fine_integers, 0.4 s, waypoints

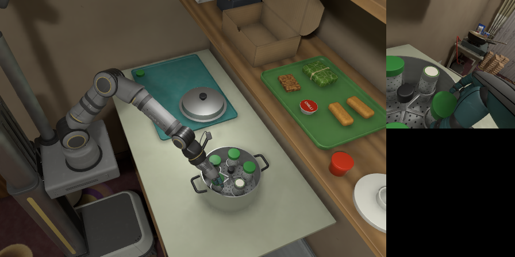R 504 -336 941, 37 4 -93, 9 -100 -1, 40, tips 13 4 105, 12 75 106, 5 37 58. Base. Camera 192 -879 1952, 24 60 -76, 93 -38 -1
50447,-33606,94143,-30588,-1292,-5917,4007,1259,355,10470,1228,7499,10569,512,3745,5830,0,0,0

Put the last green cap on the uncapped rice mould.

50418,-29970,98208,-30702,-1321,-6034,4073,1277,321,10465,1235,7450,10565,513,3675,6146,35,51,9
